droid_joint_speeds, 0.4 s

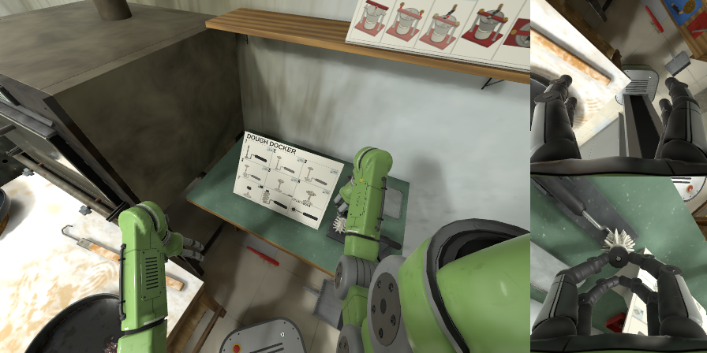R joints 31 -17 66 65 118 150 -6, 421 -403 148, 0 0 -100, -6 100 0, 23, tips 18 -19 146, 18 20 146, -18 6 142, -18 -5 142. L joints 1 -45 81 71 127 138 -143, 394 201 129, 0 0 -100, 0 -100 0, 126, tips 18 74 147, 18 -74 147, -18 -74 147, -18 74 147. Torso joints 827. Base. Camera 107 -19 810, 62 -15 -77, -24 -97 0

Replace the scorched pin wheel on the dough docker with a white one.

[0.09, 0.07, -0.10, 0.04, -0.04, 0.06, 1.95, 0.93, -0.001, -0.008, 0.004, -0.001, 0.016, 0.009, 0.000, 0.013, 0.007, 0.000, -0.015, 0.009, 0.00, 0.01, -0.02, 0.00, 0.01, -0.01, 0.01, 0.00, 0.000, 0.000, 0.000, 0.000, 0.000, 0.000, 0.000, 0.000, 0.000, 0.000, 0.000, 0.000, 0.004, 0.000, 0.000, 0.000]
